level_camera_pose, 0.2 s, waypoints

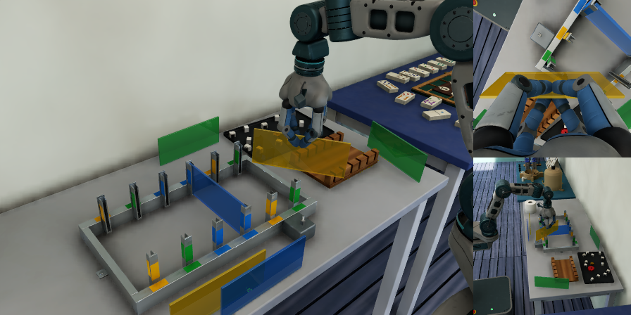R 155 480 836, 0 100 -1, -49 1 87, 4, tips 0 -11 156, 11 0 156, 0 12 156, -12 0 157. Base. Camera 692, 1 54 84, 100 -2 0
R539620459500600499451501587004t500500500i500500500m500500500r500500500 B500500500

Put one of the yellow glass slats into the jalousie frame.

R529620462500600500466500594000t500529479i462499467m500460465r543500462
